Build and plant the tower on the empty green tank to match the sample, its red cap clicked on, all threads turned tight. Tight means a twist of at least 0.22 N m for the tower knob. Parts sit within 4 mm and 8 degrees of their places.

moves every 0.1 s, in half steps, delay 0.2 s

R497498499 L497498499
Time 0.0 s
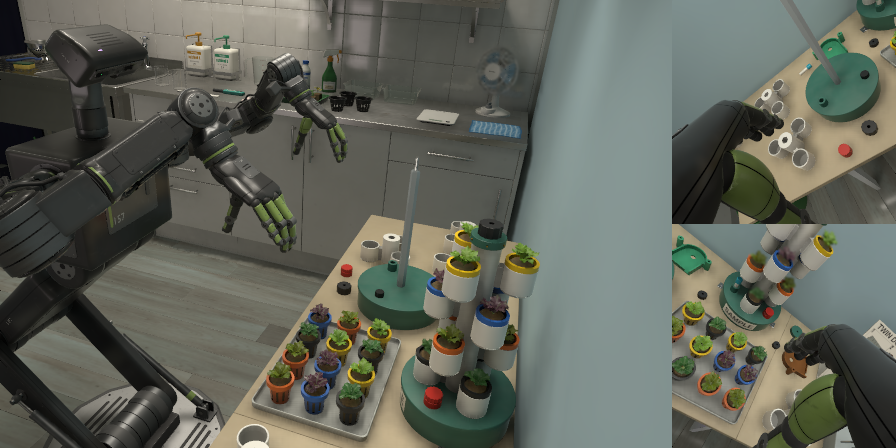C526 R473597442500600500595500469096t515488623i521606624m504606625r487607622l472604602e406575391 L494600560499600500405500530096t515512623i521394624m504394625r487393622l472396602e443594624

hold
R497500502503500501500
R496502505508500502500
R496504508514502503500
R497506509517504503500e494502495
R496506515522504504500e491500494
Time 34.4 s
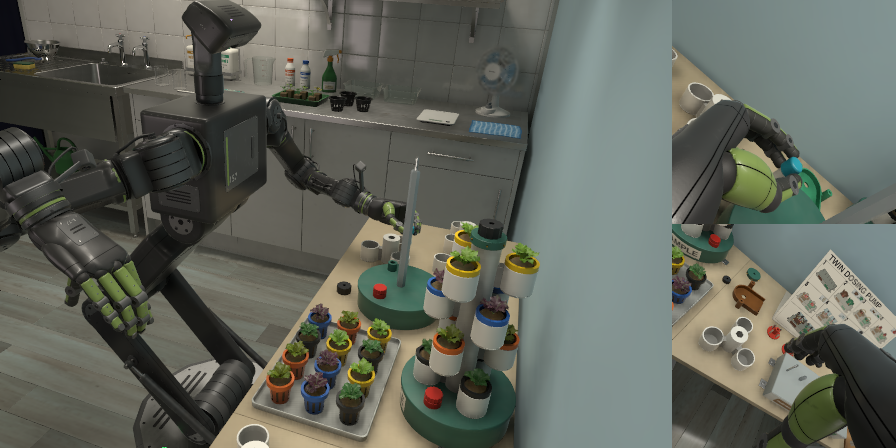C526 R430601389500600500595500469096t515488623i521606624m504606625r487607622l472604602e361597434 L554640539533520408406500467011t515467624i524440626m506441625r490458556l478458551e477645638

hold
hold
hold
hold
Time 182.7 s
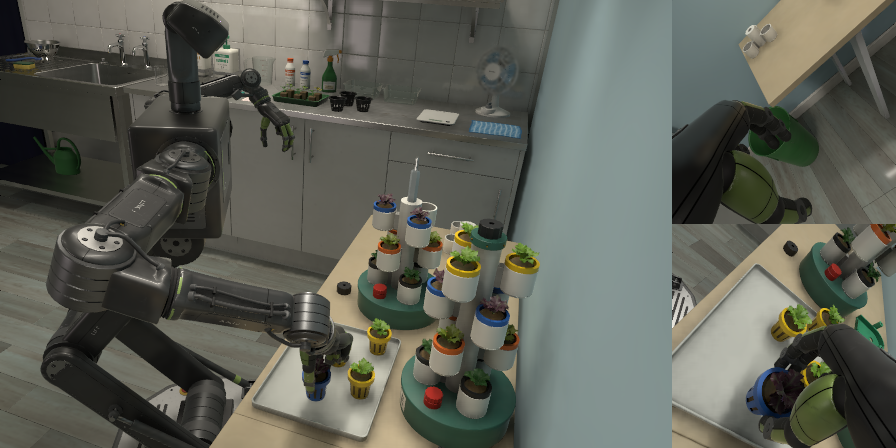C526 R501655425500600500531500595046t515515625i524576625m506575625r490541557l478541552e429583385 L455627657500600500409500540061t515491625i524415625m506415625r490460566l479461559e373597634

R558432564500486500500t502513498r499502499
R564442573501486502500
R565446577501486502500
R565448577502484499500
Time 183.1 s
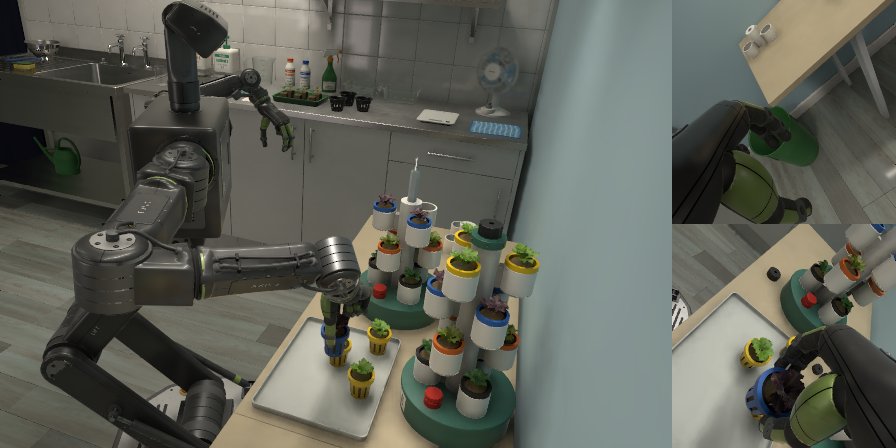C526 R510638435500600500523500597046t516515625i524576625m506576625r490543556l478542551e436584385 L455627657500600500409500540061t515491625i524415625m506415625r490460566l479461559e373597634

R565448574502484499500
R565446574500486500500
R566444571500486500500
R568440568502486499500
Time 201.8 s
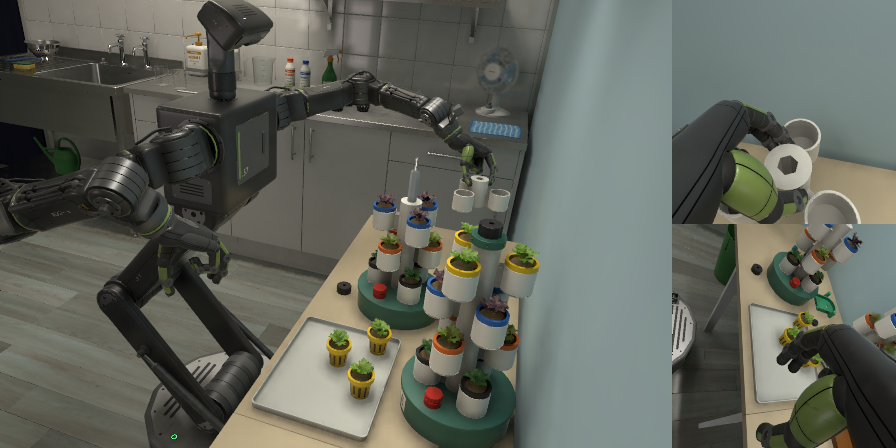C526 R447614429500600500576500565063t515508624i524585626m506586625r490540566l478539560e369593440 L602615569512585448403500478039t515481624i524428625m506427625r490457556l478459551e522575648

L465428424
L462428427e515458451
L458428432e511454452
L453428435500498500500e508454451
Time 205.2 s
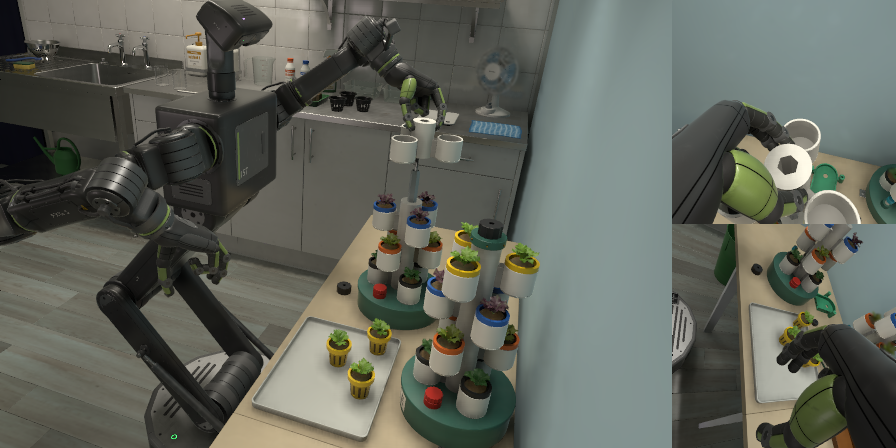C526 R447614429500600500576500565063t515508624i524585626m506586625r490540566l478539560e369593440 L550565513514585449404499472039t515481624i524428625m506427625r490457556l478459551e523538605

L501522502
L499520503
L499518503
L501514504
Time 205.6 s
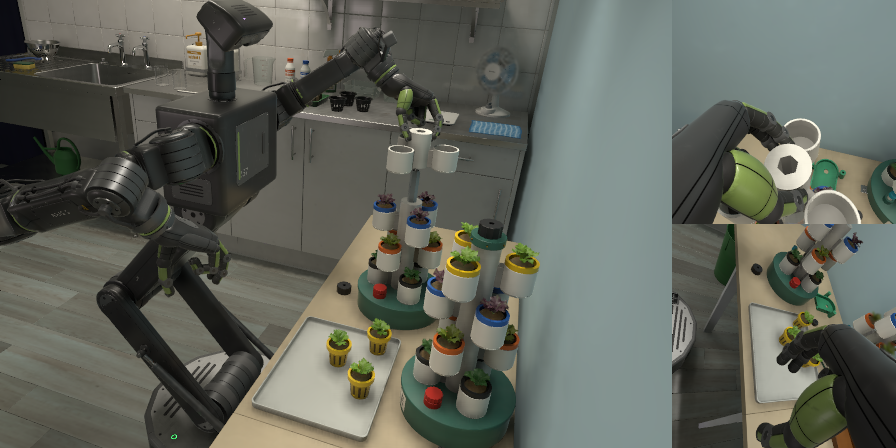C526 R447614429500600500576500565063t515508624i524585626m506586625r490540566l478539560e369593440 L550571513514585450404499472039t515481624i524428625m506427625r490457556l478459551e524540606

L501514504
L499514503
L499520503500498500500
L499528503e502504496
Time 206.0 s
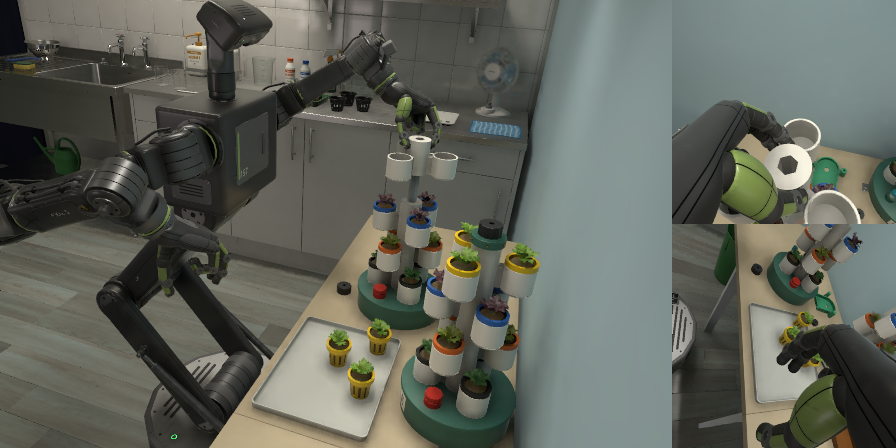C526 R447614429500600500576500565063t515508624i524585626m506586625r490540566l478539560e369593440 L550575513514585450404499472039t515481624i524428625m506427625r490457556l478459551e525542606

L499546503500498500500e507510495
L499560503500496500500e513518494
L499558503e513520491
L499544503500498500500e510516493
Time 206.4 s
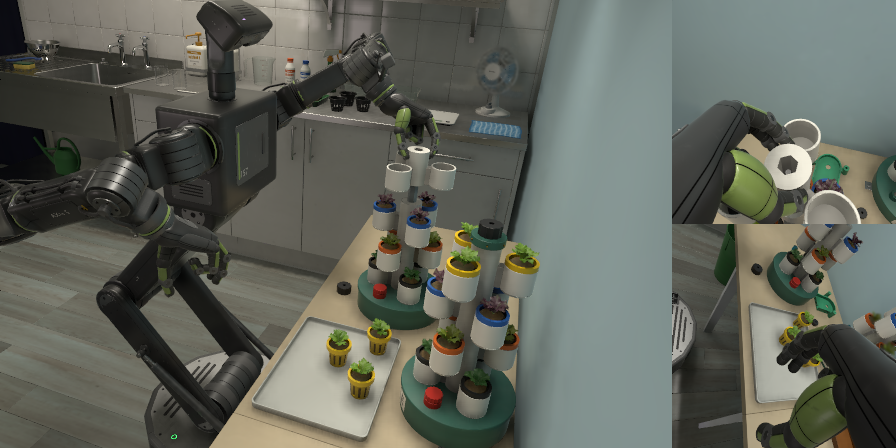C526 R447614429500600500576500565063t515508624i524585626m506586625r490540566l478539560e369593440 L550582513515585450404499471039t515481624i524428625m506427625r490457556l478459551e527543606

L499522503
hold
hold
R530512516500506500500 L499500503t501489498i500505499m500505498
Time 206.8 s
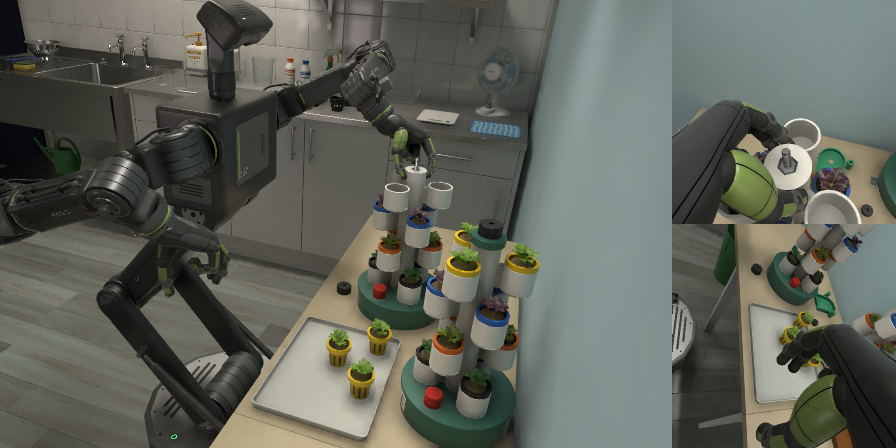C526 R447614429500600500576500565063t515508624i524585626m506586625r490540566l478539560e369593440 L550592513516585450405499469039t515482624i524428625m506427625r490457556l478459551e529547604

R564526529500514500500 Lt499500500i500501500m500501500
R582532539500518500500 L501500502t500502500i500498500m500498500
R589534541499520498500 L501496504t500504500i500496500m500496500
R591538542501520497500 L496478515t500509500i500488500m500489500r500501502l500501501
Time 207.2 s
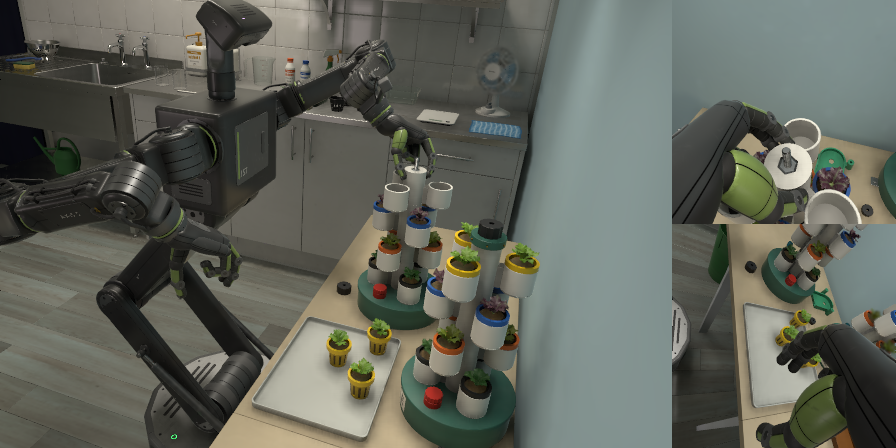C526 R453617432499600500579500562063t515508624i524585626m506586625r490540566l478539560e371592439 L549592513516585450405499469040t516482624i524427625m506426625r490457556l478459551e529547604

R591538542501520497500 L493454532t500509500i500489500m500490500r500503503l500502505
R590536543501520497500 L487440555500506500500t500505500r500502506
R589536546501520497500 L483440575503512501500i500498500m500498500r500501504
R589536546501520497500 L482464587508522502500l501500502e478502595
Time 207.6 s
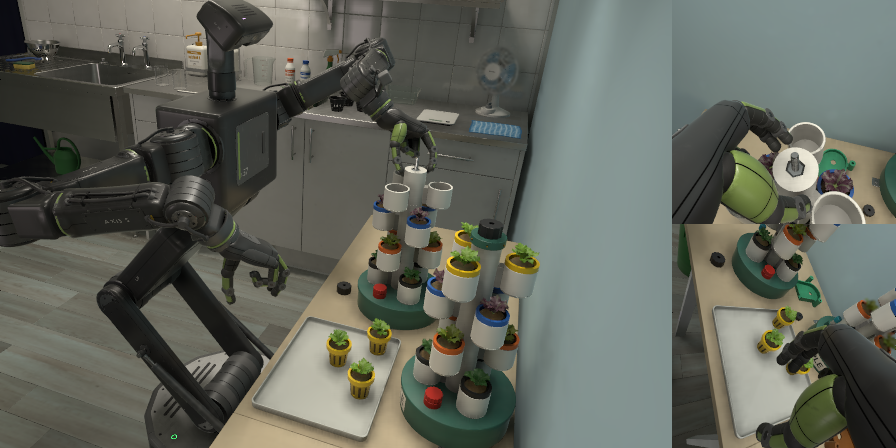C526 R473626439499600501587501549063t515508624i524585626m506586625r490540566l478539560e380588431 L549588516515585450405499469058t515490625i524417626m506417625r490459558l478460552e528545608

R591536545501520497500 L480494591511530502500r500500502l501500502e477522605
R593538543501520497500 L482512587511534502500e478538602
R590540543501520497500 L484520583511534502500r500500502l500500502
R580552540501518497500 L483524582511534502500r500500502l500500502
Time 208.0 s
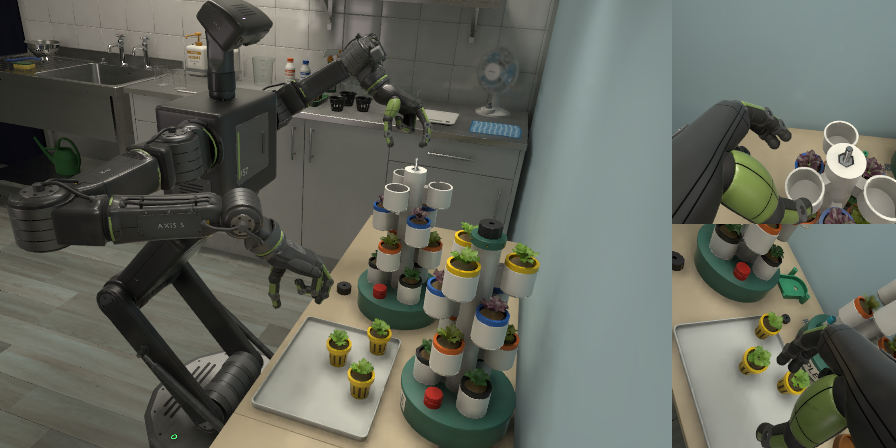C526 R492634448499600501594501535063t515508624i524585626m506586625r490540566l478539560e397585423 L545580534507588453401500484061t515492624i524415626m506415625r490460562l479461556e523546628

R569564533499516498500 L481526583512534499500r500500502
R541568521499510498500 L480524581511534498500r500500502
R514564510e533510499 L480524581511534498500
R499540503 L480522581512534497500
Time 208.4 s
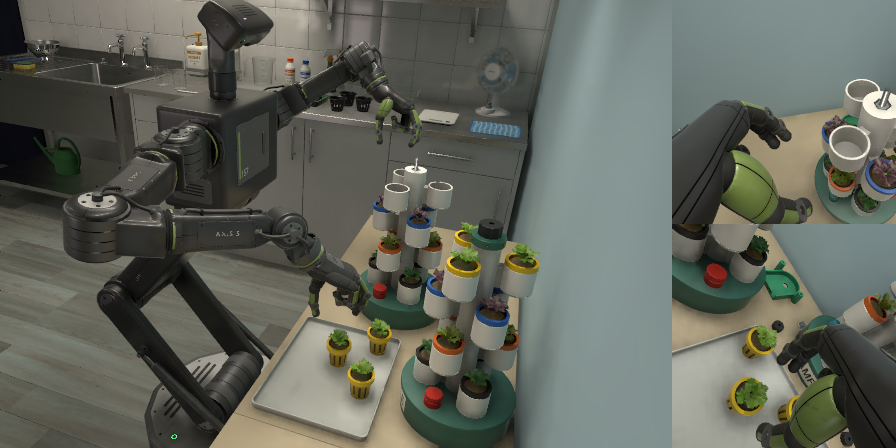C526 R510646456499600500597501523063t515508624i524585626m506586625r490540566l478539560e418586419 L541586552496591460400500510061t515492624i524415626m506415625r490460565l478461559e517558649

L480522581512534497500
L482524580512534497500
L482524580512534497500
L482524580511536495500
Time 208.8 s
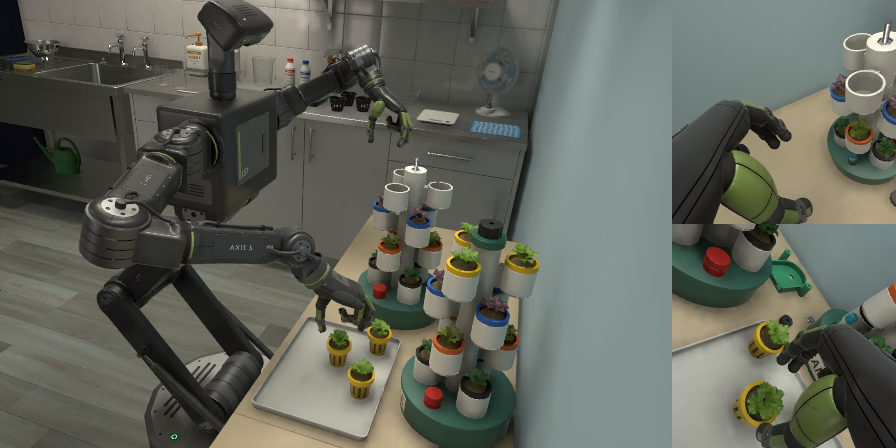C526 R512655457500600500598500521063t515508624i524585626m506586625r490540566l478539560e422588419 L537591570489594469406500535061t515492624i524415626m506415625r490460566l478461559e505570665

L480524581510536493500
L480524581510534493500
L479524580510534493500
L481524578510534493500e439542517
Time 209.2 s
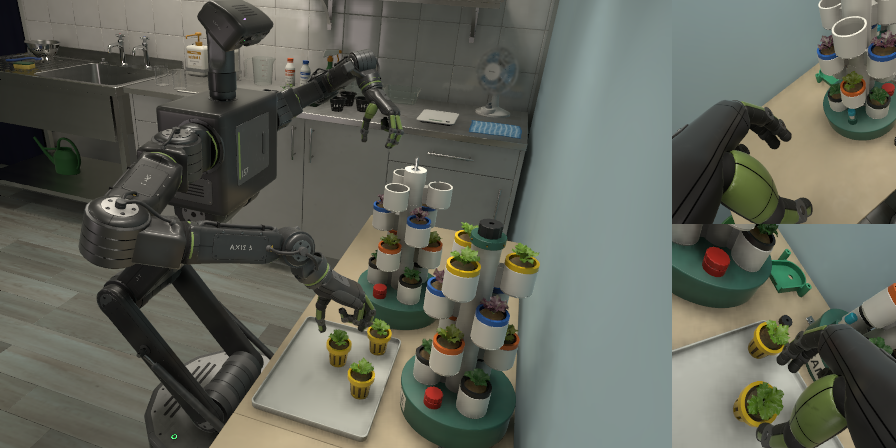C526 R512655457500600500598500521063t515508624i524585626m506586625r490540566l478539560e422588419 L533597588486597480418500558061t515492624i524415626m506415625r490460566l478461559e490581674

L482524580509534492500e443544512
L481524578506534491500
L479524580507534493500
L480524581508536490500
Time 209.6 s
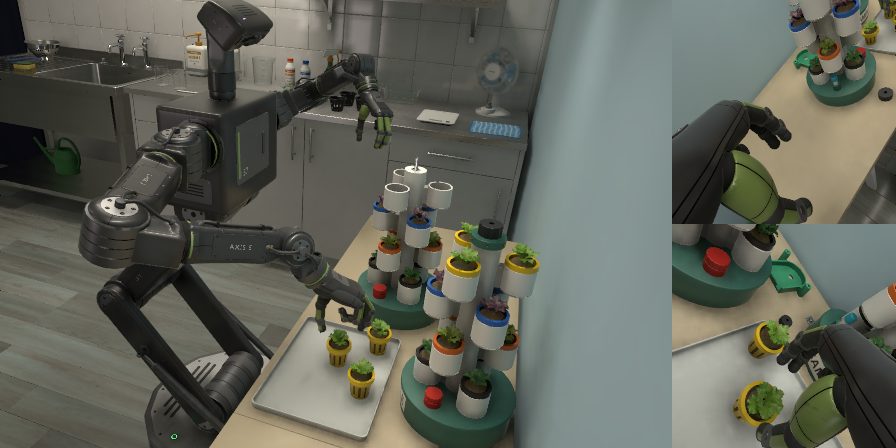C526 R512655457500600500598500521063t515508624i524585626m506586625r490540566l478539560e422587419 L528603606488599489435500576061t515492624i524415626m506415625r490460566l478461559e476591679

L482524580508536490500
L481524578506534491500e464530498
L481524578505534489500
L482522573505532489500
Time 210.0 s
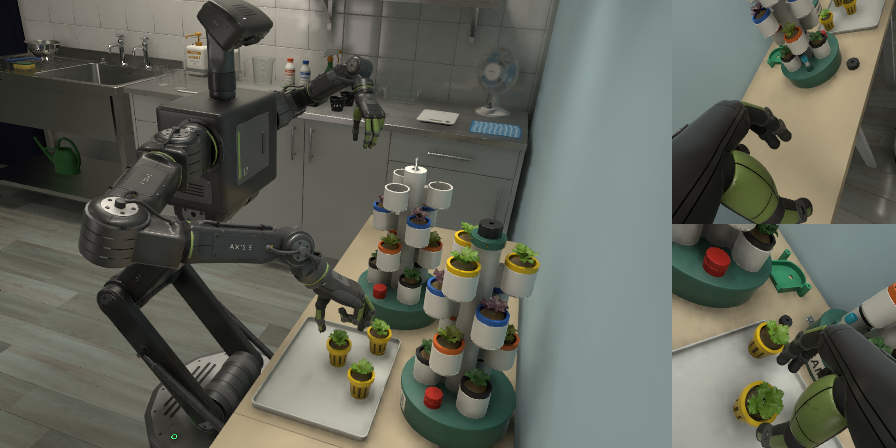C526 R512655457500600500598500521063t515508624i524585626m506586625r490540566l478539560e422587418 L524609624493600496457500590061t515492624i524415626m506415625r490460566l478461559e465598680

L484518562504526492500
L490510536502516496500
L498502511
hold
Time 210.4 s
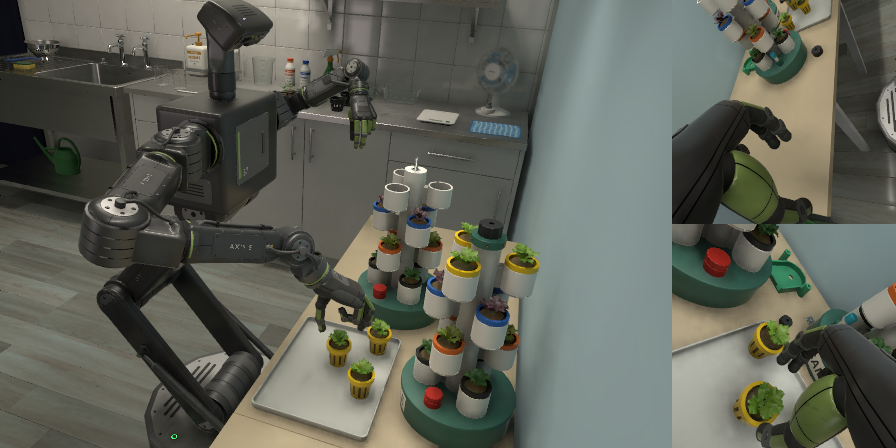C526 R512655457500600500598500521063t515508624i524585626m506586625r490540566l478539560e422588419 L520614639499600499479501598061t515492624i524415626m506415625r490460566l478461559e458603679

hold
hold
hold
L501498497
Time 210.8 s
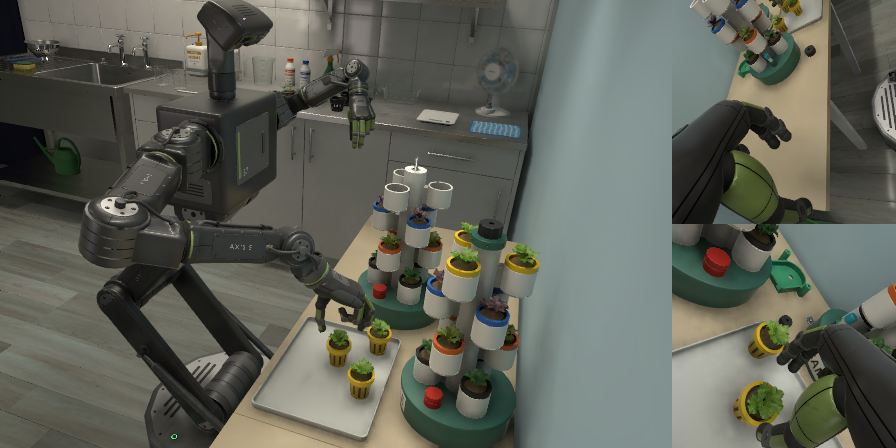C526 R512655457500600500598500521063t515508624i524585626m506586625r490540566l478539560e422588419 L520614641500600500481500598061t515492624i524415626m506415625r490460566l478461559e458603679

L502498496
hold
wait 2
R499518496501500502500 L499498498
R498536494
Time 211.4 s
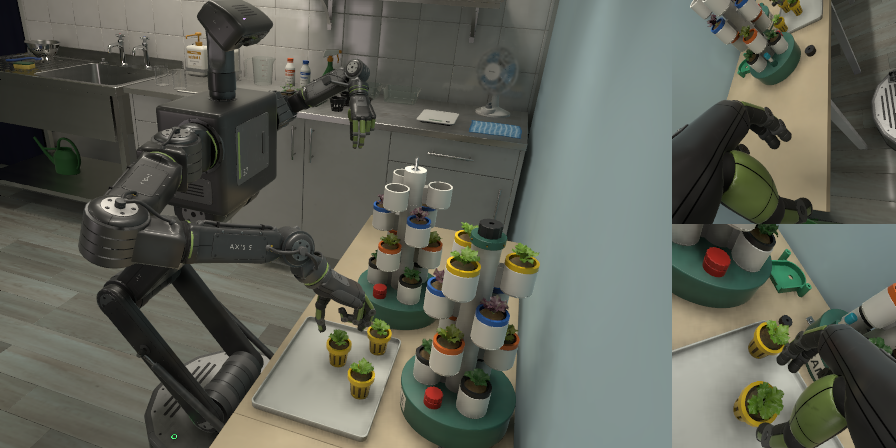C526 R512655457500600500598500521063t515508624i524585626m506586625r490540566l478539560e422588419 L520614641500600500481500598061t515492624i524415626m506415625r490460566l478461559e458603679

R498540494
R499532496502500499500
R502528499
R500526500
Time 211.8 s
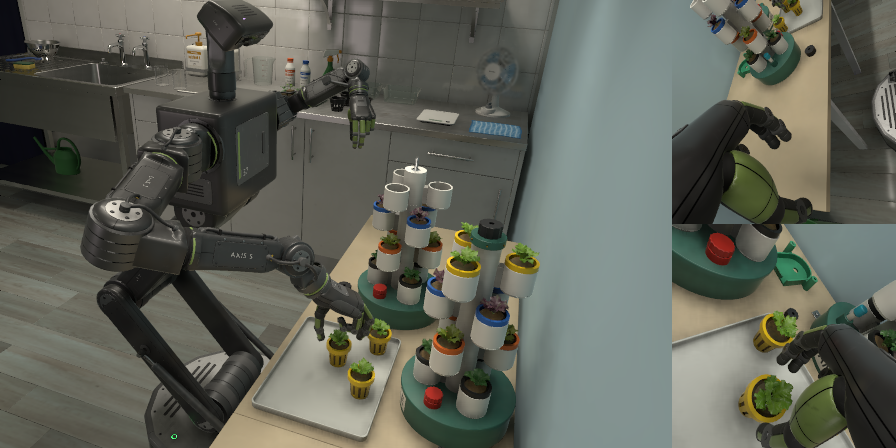C526 R512661456499600500598501521063t515508624i524585626m506586625r490540566l478539560e423589419 L520614641500600500481500598061t515492624i524415626m506415625r490460566l478461559e458603679

R500516500
hold
hold
hold
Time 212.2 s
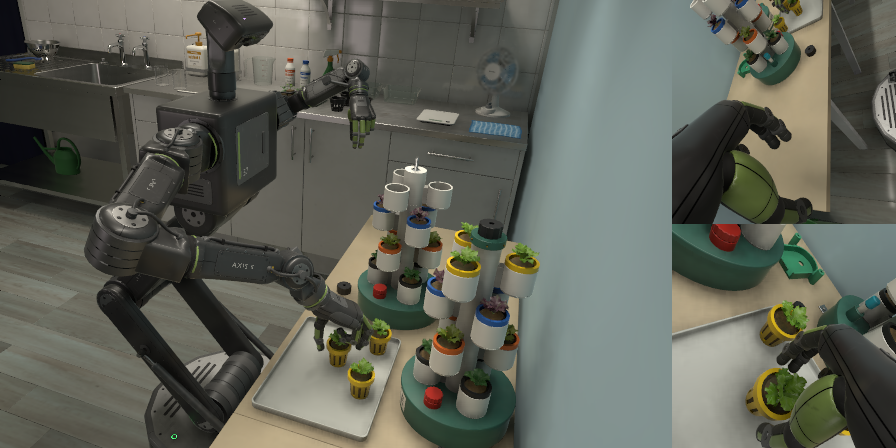C526 R512667456500600501598500521063t515508624i524585626m506586625r490540566l478539560e425591419 L520614641500600500481500598061t515492624i524415626m506415625r490460566l478461559e458603679

hold
R499500498
hold
hold
R499498498
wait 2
Rt500506500i500495500m500495500
hold
Rm500495500
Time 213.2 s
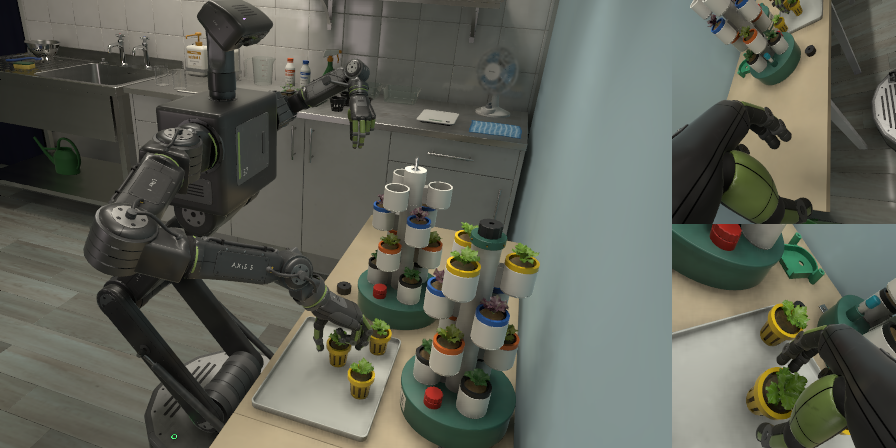C526 R511667456500600501598500521063t515508624i524585626m506586625r490540566l478539560e424591419 L520614641500600500481500598061t515492624i524415626m506415625r490460566l478461559e458603679

Rt500504500i500495500m500495500
Rt500504500i500495500m500495500
Rt500504500i500495500m500495500
Rt500501500i500499500m500499500
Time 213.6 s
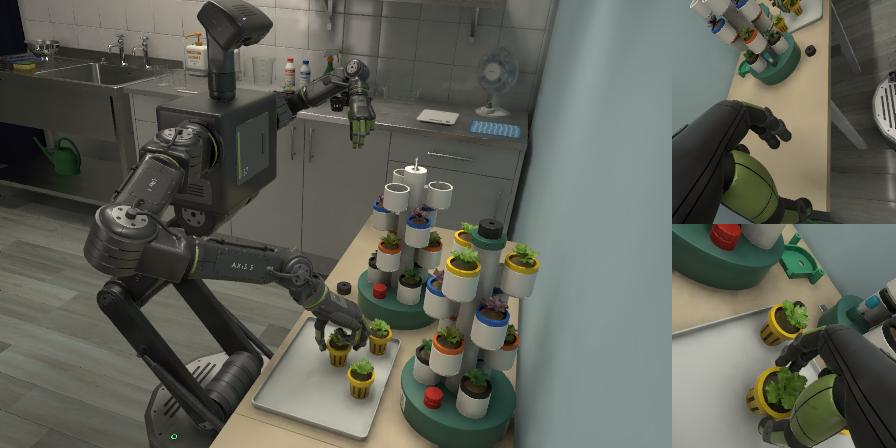C526 R511667456500600501598500521051t515514624i524580626m506579626r490540566l478539560e424591419 L520614641500600500481500598061t515492624i524415626m506415625r490460566l478461559e458603679

Rt501506499i499498499m500498499r500500499l501500499
Rt501511498i499496499m500496498r500500497l501500497
Rt501512498i499495499m500495498
Rt500512499i500493500m500494499r500500497l501500497
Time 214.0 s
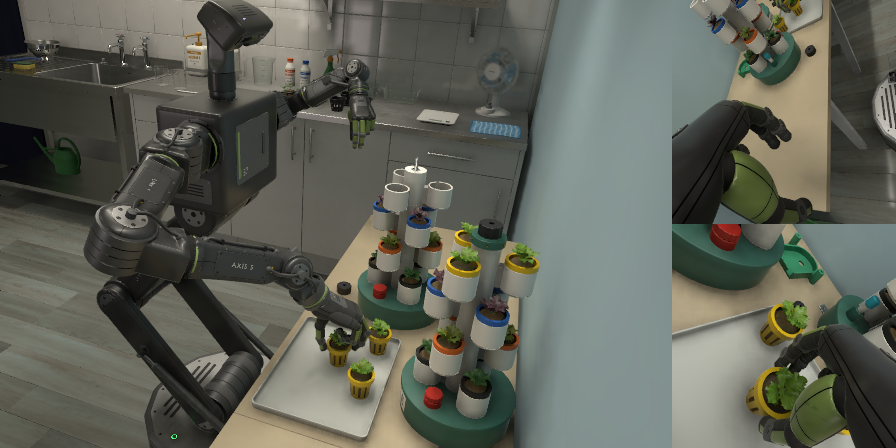C526 R511667456500600501598500521048t515515624i524577625m506577625r490540566l479539559e424591419 L520614641500600500481500598061t515492624i524415626m506415625r490460566l478461559e458603679

Rr500500497l501501497
hold
Ri499494499r500500497l500500498
Rr500501497l500500498
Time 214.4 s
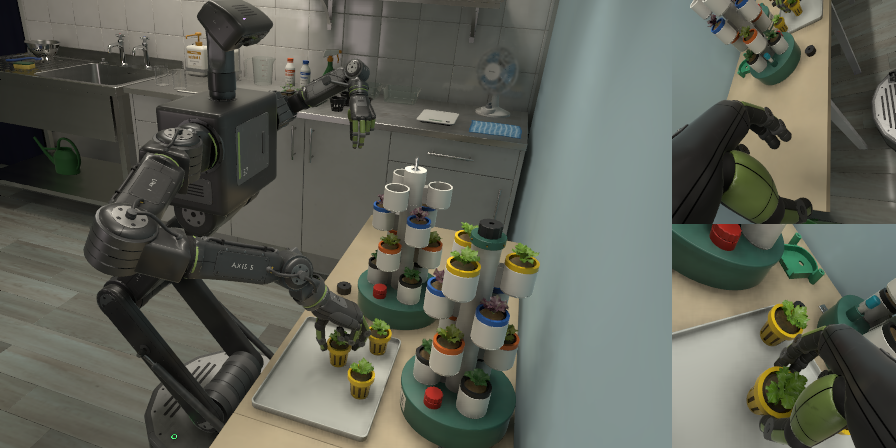C526 R511667456500600501598500521046t515515624i524577626m506577625r490540562l479539555e424591419 L520614641500600500481500598061t515492624i524415626m506415625r490460566l478461559e458603679

hold
R500496500
R501474502r500501498l500501499
R502446503
R502420503
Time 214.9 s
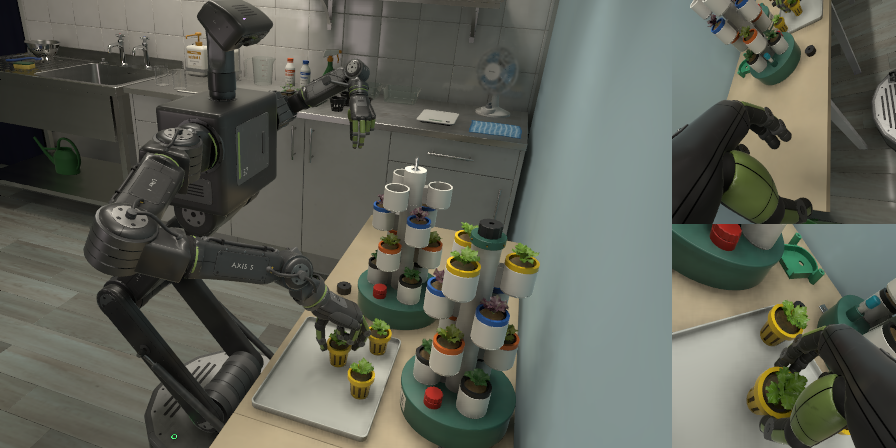C526 R511666456500600501598500521046t515515624i524577626m506577625r490541559l479540553e424591419 L520614641500600500481500598061t515492624i524415626m506415625r490460566l478461559e458603679

R501404504500502500500r500501499l500501499
R505398507498504501500
R510398515498506501500
R515400521500508500500t501512499r499501499e520470501
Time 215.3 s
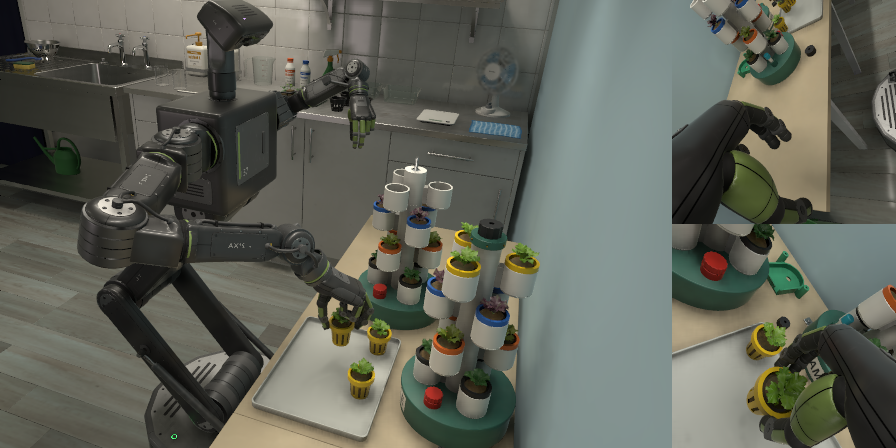C526 R512651457500600501598500520046t515515624i524577626m506577625r490542557l478541552e421587419 L520614641500600500481500598061t515492624i524415626m506415625r490460566l478461559e458603679

R517402525500510500500e527466501 Le502504499
R518402526500510500500e533466502
R516402528501510502500
R518400526501510502500
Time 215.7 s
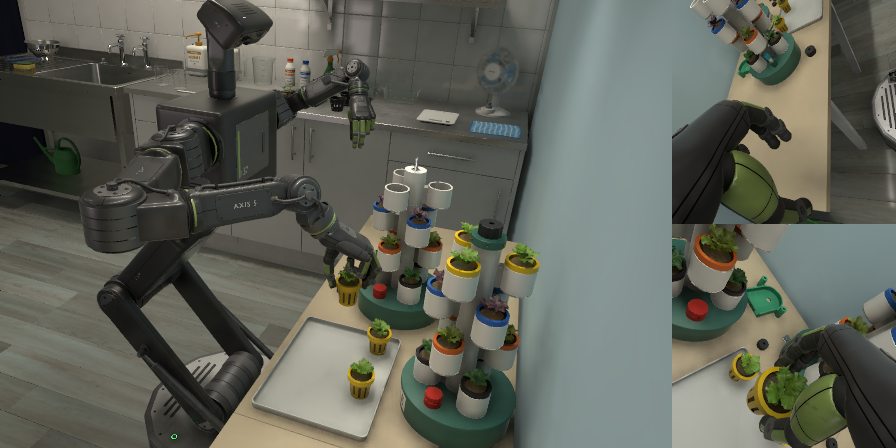C526 R515628461500600500599500514046t515515624i524577626m506577625r490543556l478542551e425581419 L520614641500600500481500598061t515492624i524415626m506415625r490460566l478461559e458603679

R519402528500510500500
R519402528500510500500
R518402529500510500500e547448519
R520404533500512500500e547442523
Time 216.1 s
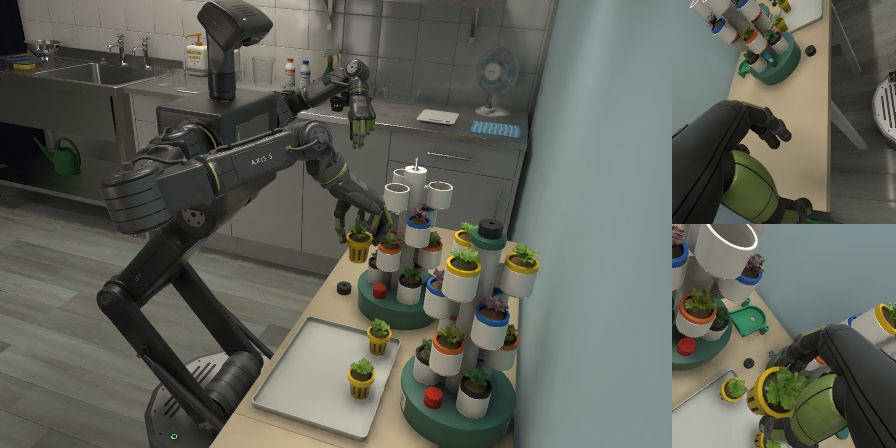C526 R518607468500600500600500507046t515515625i524577626m506577625r490543556l478542551e434573420 L520614641500600500481500598061t515492624i524415626m506415625r490460566l478461559e458604679

R522406536500512500500e549440529
R525410541500514500500e555440538
R531416549502518499500e558438545
R537434562502522499500e563438556
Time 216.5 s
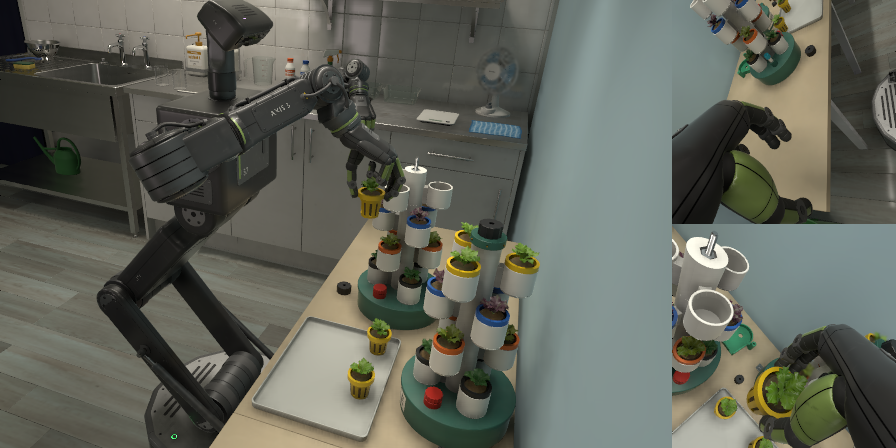C526 R523586475500600500600500498046t515515625i524577626m506577625r490543556l478542551e445561425 L520614641500600500481500598061t515492624i524415626m506415625r490460566l478461559e458603679

R542456573500526500500e569442566
R545490581500528500500e573454571
R545520581500526500500e569470569
R533544555500520500500e550492548
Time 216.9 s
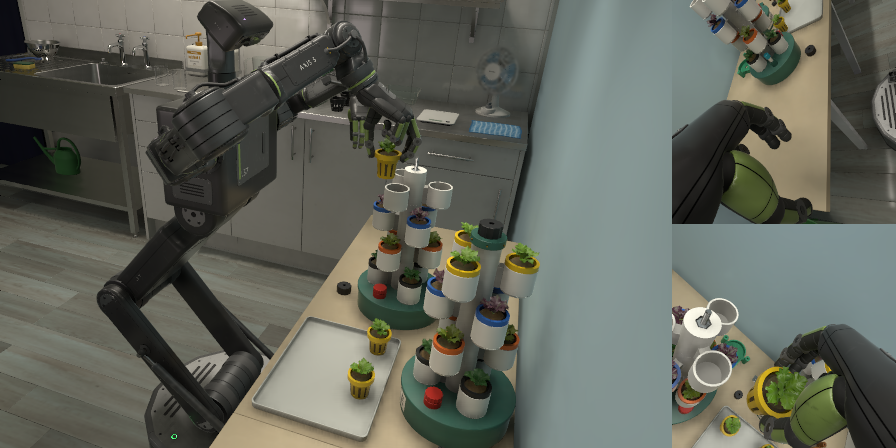C526 R531571488500600500598500482046t515515625i524577626m506577625r490543556l478542551e458548437 L520614641500600500481500598061t515492624i524415626m506415625r490460566l478461559e458604679

R516550528502510499500e529508521
R504534509502504499500
hold
hold
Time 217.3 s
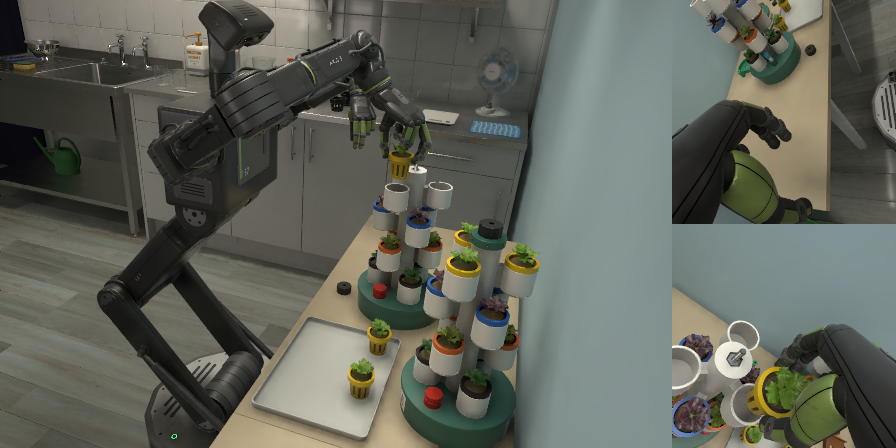C526 R538579501500600500594500467046t515515625i524577626m506577625r490543556l478542551e469545448 L521614641500600500481500598061t515492624i524415626m506415625r490460566l478461559e458604679

hold
hold
hold
R495512493503500501500
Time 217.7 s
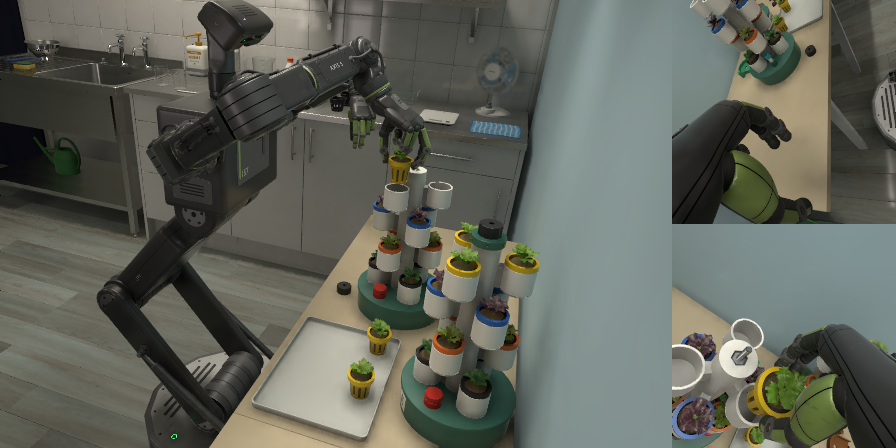C526 R538580502500600500594500467046t515515625i524577626m506577625r490543556l478542551e470545448 L520614641500600500481500598061t515492624i524415626m506415625r490460566l478461559e458604679

R494526492
R495532493503500501500
R498530497
R497530499
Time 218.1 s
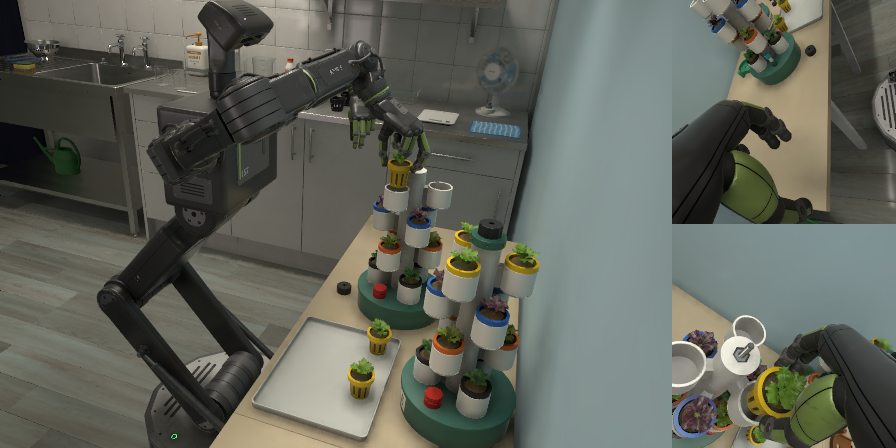C526 R538583501500600501594501467046t515515625i524577626m506577625r490543556l478542551e470547446 L520614641500600500481500598061t515492624i524415626m506415625r490460566l478461559e458604679

R497530499
R497528499
R497526499
R497516499
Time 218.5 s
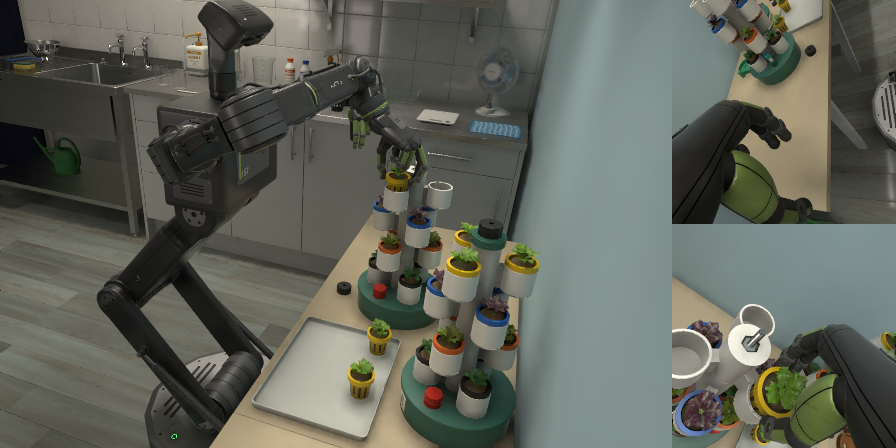C526 R538590501500600501594501467046t515515625i524577626m506577625r490543556l478542551e471550445 L520614641500600500481500598061t515492624i524415626m506415625r490460566l478461559e458604679

hold
hold
Rt501509499i500496499m500496499
Rt500503500i500499500m500499500
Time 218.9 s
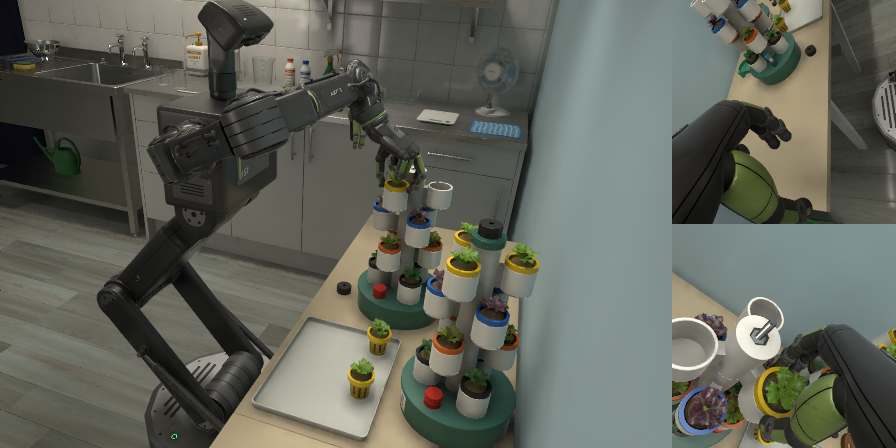C526 R538594501500600501594501467046t515515625i524577625m506577625r490543556l478542551e471552444 L520614641500600500481500598061t515492624i524415626m506415625r490460566l478461559e458604679

Rt500499500i500501500m500501500
Rt500497500i500503500m500503500
Rt500495500i500505500m500505500
Rt500492500i500508500m500508500r500500503l500499501
Rt500495500r500499504l501498505
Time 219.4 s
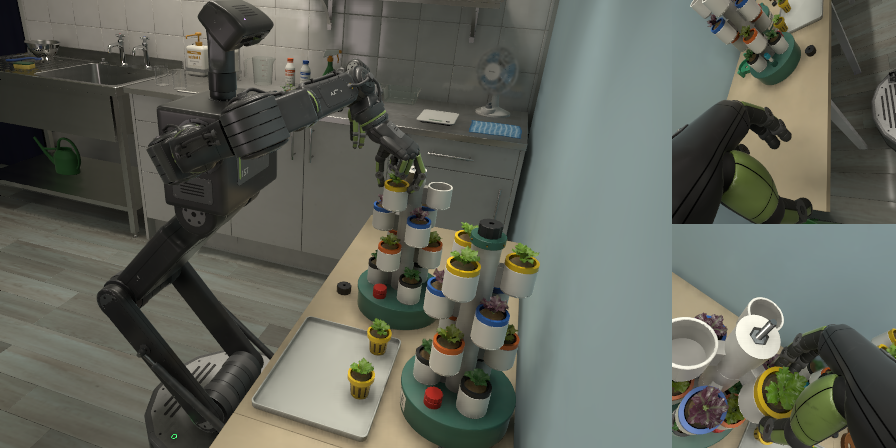C526 R538594501500600501594501467050t515513625i524578625m506578625r490543556l478542551e471552444 L520614641500600500481500598061t515492624i524415626m506415625r490460566l478461559e458604679

Ri500503500r500498507l500499504
Rm500501500l500499503
Rr500500503l500500502
R498494497r500500502
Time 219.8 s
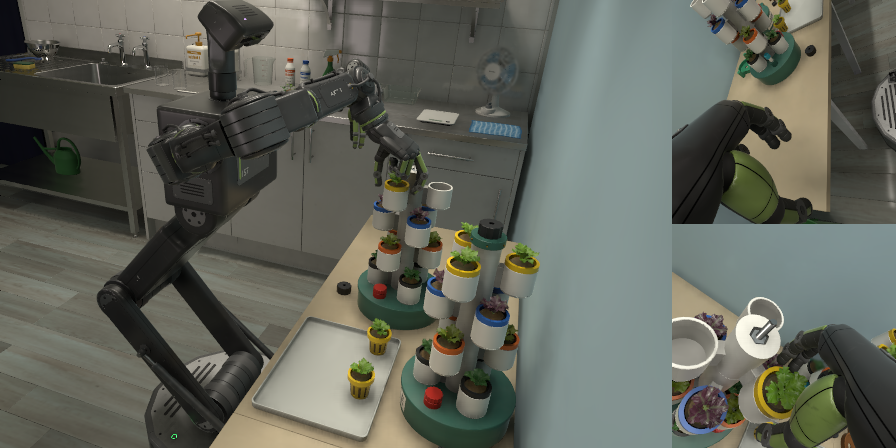C526 R538594501500600501594501467064t515507625i524586625m506586625r490541561l478540555e471552444 L520614641500600500481500598061t515492624i524415626m506415625r490460566l478461559e458604679

R498470497r500500502l501500502
R498446494500498500500t500501500e490474507
R498444482500492500500r500500501l501500502
R495464467499486498500r500499501
